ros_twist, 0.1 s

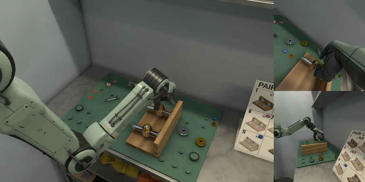R 620 -44 115, 0 0 -100, 97 25 0, 11, tips 22 35 129, 23 77 130, 8 52 89, -14 49 79. Base. Camera 7 -443 841, 56 49 -66, 64 -77 -3

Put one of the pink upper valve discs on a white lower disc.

twist: {linear: {x: 0.008, y: 0.039, z: 0.030}, angular: {x: 0.00, y: 0.00, z: 0.00}}
gripper: {position: 0.011}
thumb: {thumb_x: 0.000, thumb_y: 0.000, thumb_z: 0.000}
index: {index_x: 0.000, index_y: 0.000, index_z: 0.000}
middle: {middle_x: 0.000, middle_y: 0.000, middle_z: 0.000}
ring: {ring_x: 0.000, ring_y: 0.000, ring_z: 0.000}
cmd_vel: {linear: {x: 0.000, y: 0.000}, angular: {z: 0.00}}
